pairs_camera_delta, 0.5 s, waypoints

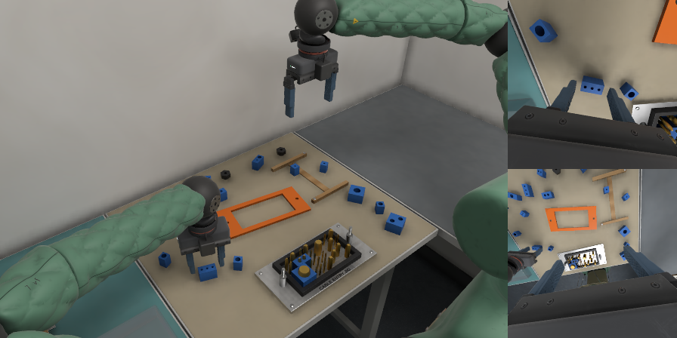R 129 -152 1030, 2 79 61, 80 -37 47, 110. L -110 221 1035, 1 79 61, 95 -20 24, 58. Camera 1653, -1 -79 -61

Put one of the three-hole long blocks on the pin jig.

R: position x=-1 y=+0 z=+0 | L: position x=+0 y=+9 z=+7 rotation rx=+0.0 ry=+0.0 rz=+0.0
